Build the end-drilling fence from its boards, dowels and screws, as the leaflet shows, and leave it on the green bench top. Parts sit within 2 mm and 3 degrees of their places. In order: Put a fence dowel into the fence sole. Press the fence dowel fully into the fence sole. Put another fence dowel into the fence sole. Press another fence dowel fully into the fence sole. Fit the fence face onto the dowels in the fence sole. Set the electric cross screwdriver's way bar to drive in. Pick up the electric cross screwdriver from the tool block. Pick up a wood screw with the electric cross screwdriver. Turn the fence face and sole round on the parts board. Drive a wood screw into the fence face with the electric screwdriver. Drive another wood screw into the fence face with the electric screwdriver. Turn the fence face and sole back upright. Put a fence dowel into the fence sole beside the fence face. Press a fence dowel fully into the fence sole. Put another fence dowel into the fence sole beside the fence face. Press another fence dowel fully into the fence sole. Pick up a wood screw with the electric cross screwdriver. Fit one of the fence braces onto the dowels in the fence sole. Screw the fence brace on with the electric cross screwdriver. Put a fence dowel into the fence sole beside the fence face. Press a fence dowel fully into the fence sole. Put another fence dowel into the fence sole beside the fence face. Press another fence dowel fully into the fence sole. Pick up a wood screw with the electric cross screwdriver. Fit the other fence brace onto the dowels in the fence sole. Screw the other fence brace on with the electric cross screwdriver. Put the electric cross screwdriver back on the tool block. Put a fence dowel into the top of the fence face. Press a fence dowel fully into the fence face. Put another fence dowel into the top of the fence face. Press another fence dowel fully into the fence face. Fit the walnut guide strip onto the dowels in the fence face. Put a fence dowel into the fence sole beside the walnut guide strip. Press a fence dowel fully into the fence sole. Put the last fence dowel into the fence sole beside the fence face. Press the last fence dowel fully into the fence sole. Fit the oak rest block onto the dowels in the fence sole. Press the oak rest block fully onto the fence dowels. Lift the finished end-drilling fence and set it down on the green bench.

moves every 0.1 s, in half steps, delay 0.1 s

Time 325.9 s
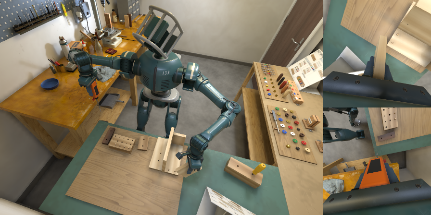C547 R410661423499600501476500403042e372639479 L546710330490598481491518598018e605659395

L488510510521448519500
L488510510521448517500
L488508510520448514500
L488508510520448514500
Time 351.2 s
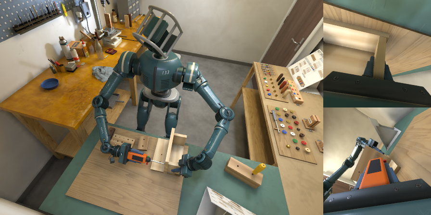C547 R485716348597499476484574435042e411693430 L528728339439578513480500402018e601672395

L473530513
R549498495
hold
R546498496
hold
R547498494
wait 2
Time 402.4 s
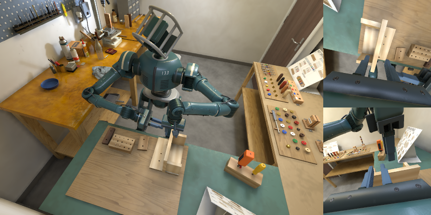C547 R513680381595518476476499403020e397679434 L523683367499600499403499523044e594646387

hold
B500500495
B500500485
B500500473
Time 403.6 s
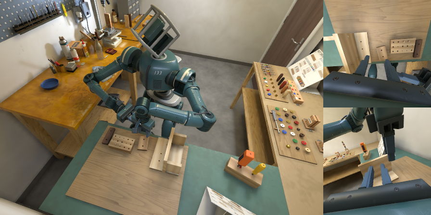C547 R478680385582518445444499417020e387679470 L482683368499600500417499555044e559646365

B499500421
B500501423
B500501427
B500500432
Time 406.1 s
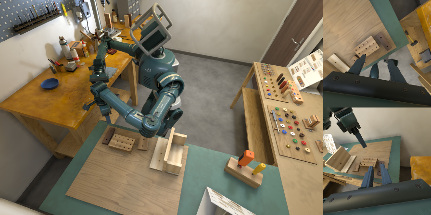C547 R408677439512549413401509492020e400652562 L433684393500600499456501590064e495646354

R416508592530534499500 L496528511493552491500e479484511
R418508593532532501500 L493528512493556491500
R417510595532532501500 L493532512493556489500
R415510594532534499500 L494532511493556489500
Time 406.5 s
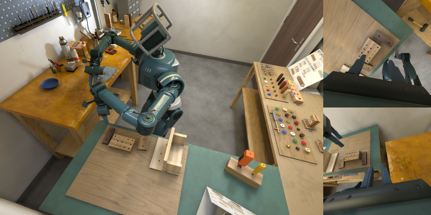C547 R390678459492567426402508519020e407648574 L432689395505600493492507599064e490645356

R417512595532534499500 L493532512493556491500
R419514595532534501500 L493536512493556491500e478488513
R420518594530534501500 L493538512493556491500e481486512
R426520588528532500500 L493538512493556491500
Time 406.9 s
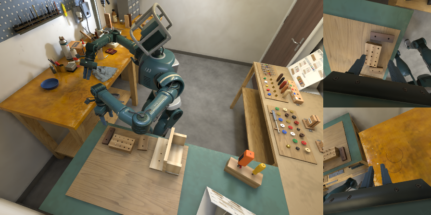C547 R371681483474583450412500547020e412647580 L430698398508598484539512591064e484645360

R445520567523524500500 L493542512493556491500
R461518545516516502500 L491544512493558491500
R481512523 L491544512493558491500
L491546512493556489500
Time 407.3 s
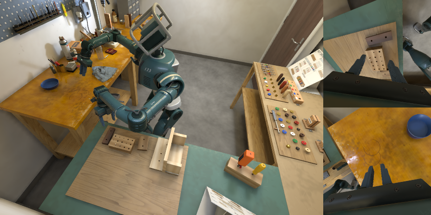C547 R360685495468588466420493560020e412647580 L429706400506597477570512570064e480647362

R500500500 L491548514493556489500
L491552514493556491500
L491552514493556491500
L491552514493556491500
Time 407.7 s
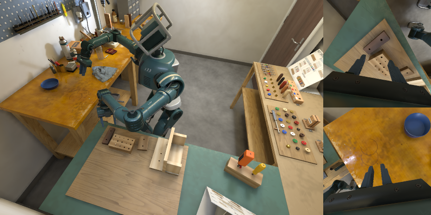C547 R360685496467589467420492560020e412647580 L427716403502595470594509534064e476651365

L489552513493554491500
L489552511493552491500
L492540510494542493500
L495526507495528496500
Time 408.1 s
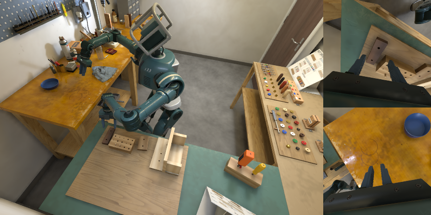C547 R360685496467589467420492560020e412647580 L425728406495594465600503494064e472655368

L499514504499514497500
hold
hold
hold
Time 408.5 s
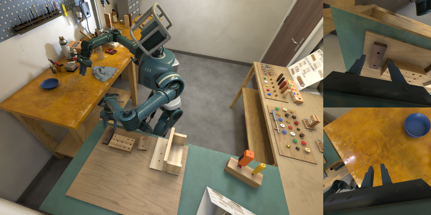C547 R360685496467589467420492560020e412647580 L424731407492593464598501480064e471657369

hold
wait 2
L501506498
L501516498
L501528496498502499500
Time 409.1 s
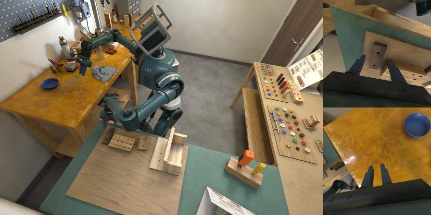C547 R360685496467589467420492560020e412647580 L424732407492593465598501480064e471657369

L501536496
L499536497
L500532500
L500522500
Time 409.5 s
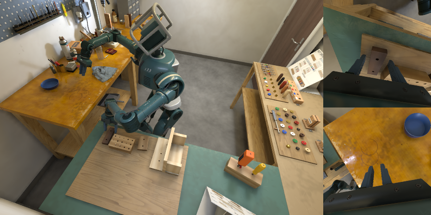C547 R360685496467589467420492560020e412647580 L424739406492593464598500480064e470660369

L499514502
hold
hold
L500500500500500500460
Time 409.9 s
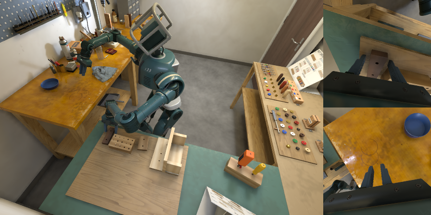C547 R360685496467589467420492560020e412647580 L424742406492593464598500480064e470662370

L500500500500500500460
L500500500500500500460
L500500500500500500460
L500500500500500500460
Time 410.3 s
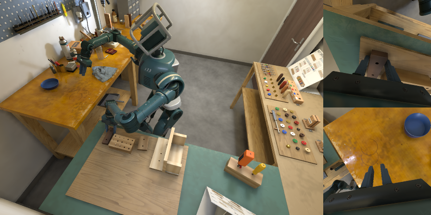C547 R360685496467589467420492560020e412647580 L424742406492593464598500479040e470662370

L500500500500500500490
L500500500500500500490
L500500500500500500490
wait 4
L500490500e498484499
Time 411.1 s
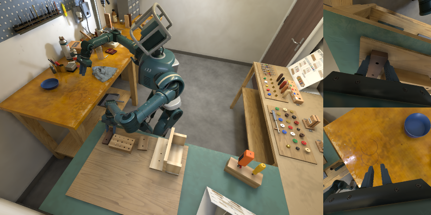C547 R360685496467589467420492560020e412647580 L424742406492593464598500479039e470662370

L500476500e502478494
L500452500502500501500
L501434498506496502500
L501418498517490506500
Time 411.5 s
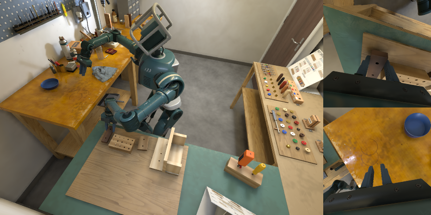C547 R360685496467589467420493560020e412647580 L424735406492593465598501480039e471658369

L501414496530484511500
L501424496542478514500
L500438496547474516500
L500454496551474517500
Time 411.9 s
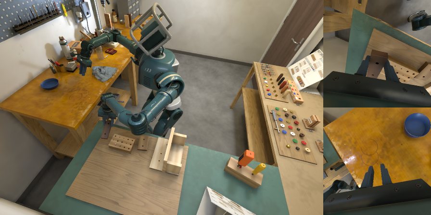C547 R360685496467589467420493560020e412647580 L424718406487598487599512495039e481652361

L498464495551472517500
L498470493551472517500
L498474493551474517500
L498480493551474517500
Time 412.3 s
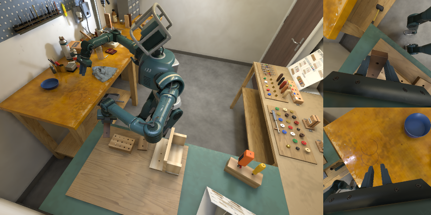C547 R360685496467589467420493560020e412647580 L424710404474594521595522522039e499655353

L497484492551474517500
L497488492551472517500
L497492490550474519500
L497496490550474519500
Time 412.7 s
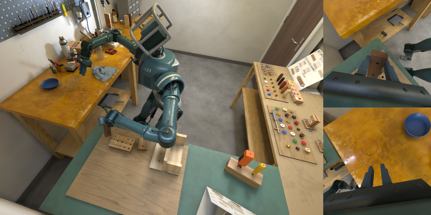C547 R360685496467589467420493560020e412647580 L423706403456576547585519549039e516660350

L496502488551474517500
L496516488549474517500
L496530488546476515500
L496544488534482513500
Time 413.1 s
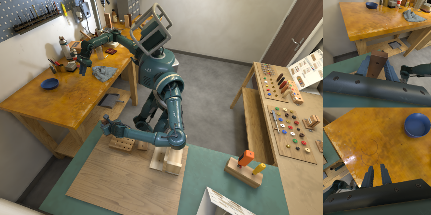C547 R360685496467589467420493560020e412647580 L422708400437549560572507570039e528666350

L498550493522488509500
L499544497511494504500
L500532500
L499520502
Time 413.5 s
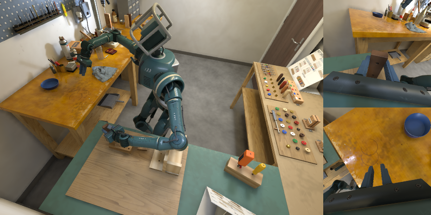C547 R360685496467589467420493560020e412647580 L422718398430537561566500576039e531676353

L500510500
hold
hold
L499510502
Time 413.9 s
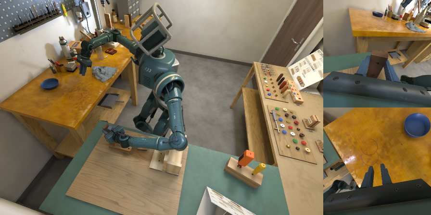C547 R360685496467589467420492560020e412647580 L422719398430537561566499576039e531676353

hold
R501502496501498498540 L499508502498500499522
R510504480503490499540e493490491 L502506501
R521508461503480497540 L503498499
R540514434504466495533 L505492498
R554522414505454493500 L508492495
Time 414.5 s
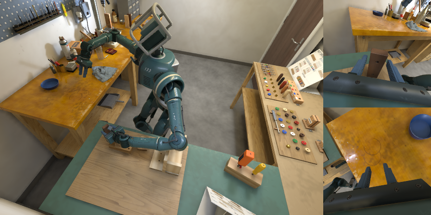C547 R362686492471589466416493554040e410646578 L422719398430537561565499576061e531676353

R559524401503446493500 L517486483
R562526399499444491500e460500431 L528480472
R564528400495446490500e463502428 L530466460
R564530400492446488500e467512430 L525454445
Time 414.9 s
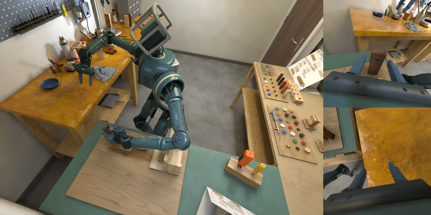C547 R374691471490591461402497519064e402646565 L426716395430537561565500576061e536673353

R562532399487448489500e470522427 L516450425
R561534401483450487500 L509456409502500501500e511476498
R563536402482452487500 L505470397e497486497
R563538402480454486500 L504486399
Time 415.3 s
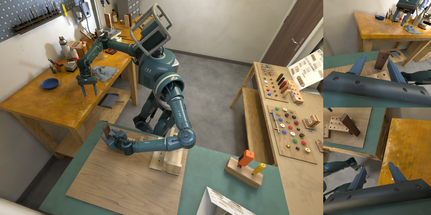C547 R388698450515588454402505479064e395650549 L430706379430537561565500576061e541667352

R560542403475458486500 L505498420
R559542407473460486500 L503506448
R559544407470462484500 L501506475
R559544407468466483500
